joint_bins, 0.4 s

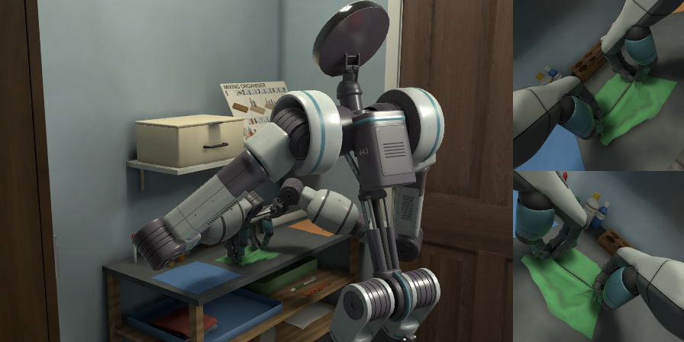R joints 34 20 -41 119 16 -80 17, 552 42 25, 1 -1 -100, 84 54 0, 0, tips 22 51 151, 30 69 154, 6 68 153. L joints 36 52 -52 134 11 -82 68, 491 173 26, -1 1 -100, -100 -6 1, 0, tips 23 -48 152, 29 -69 153, 6 -59 154. Torso joints 511. Base. Camera -1296 1068 718, 86 -47 -19, -48 -88 0

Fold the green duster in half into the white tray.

130 127 129 131 129 123 129 0 128 128 128 128 127 128 128 128 128 130 129 130 132 132 124 127 0 128 127 128 128 128 128 128 128 128 128 128 128 128
